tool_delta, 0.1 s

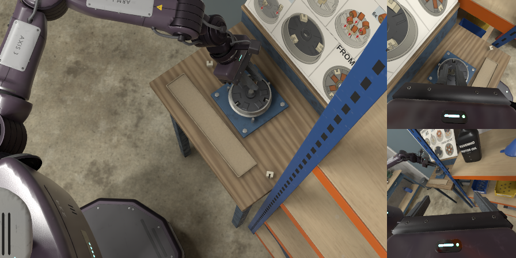R 107 975 -168, 14 51 85, 81 43 -39, 110. L 99 1166 455, 53 81 -25, -43 0 -90, 16. Base. Camera 1291, -4 96 28, 100 4 0

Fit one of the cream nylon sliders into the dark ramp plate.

R500500500 L519507531502501498492
